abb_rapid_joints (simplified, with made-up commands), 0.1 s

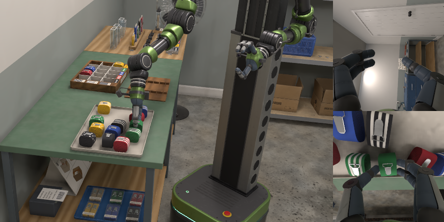R joints -11 28 51 25 -46 138, 659 -78 54, -1 -1 -100, -77 -64 1, 36, tips 0 -28 145, 12 25 147, -12 25 147. L joints 3 -41 136 2 -35 -10, 441 221 349, 99 -6 16, 17 11 -98, 55, tips 0 37 135, 12 -35 135, -12 -36 136. Torso joints 817. Base. Camera 1756 951 845, -70 -56 -44, -65 76 7
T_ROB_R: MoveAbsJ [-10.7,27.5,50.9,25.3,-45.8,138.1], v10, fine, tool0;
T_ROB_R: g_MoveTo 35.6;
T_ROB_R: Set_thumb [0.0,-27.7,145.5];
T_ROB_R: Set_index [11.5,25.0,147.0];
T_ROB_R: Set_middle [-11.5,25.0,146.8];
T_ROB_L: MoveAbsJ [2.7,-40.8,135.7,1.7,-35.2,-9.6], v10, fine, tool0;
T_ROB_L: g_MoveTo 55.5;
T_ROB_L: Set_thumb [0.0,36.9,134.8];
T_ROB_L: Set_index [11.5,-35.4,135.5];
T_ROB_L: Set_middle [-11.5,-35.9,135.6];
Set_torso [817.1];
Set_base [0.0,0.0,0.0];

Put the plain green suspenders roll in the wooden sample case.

T_ROB_R: MoveAbsJ [-10.7,26.2,56.7,23.7,-49.9,140.6], v300, fine, tool0;
T_ROB_R: g_MoveTo 19.7;
T_ROB_R: Set_thumb [0.0,-20.7,143.5];
T_ROB_R: Set_index [11.5,20.0,145.0];
T_ROB_R: Set_middle [-11.5,21.0,144.8];
T_ROB_L: g_MoveTo 55.2;
T_ROB_L: Set_thumb [0.0,36.9,134.4];
T_ROB_L: Set_index [11.5,-35.7,135.5];
T_ROB_L: Set_middle [-11.5,-36.3,135.6];
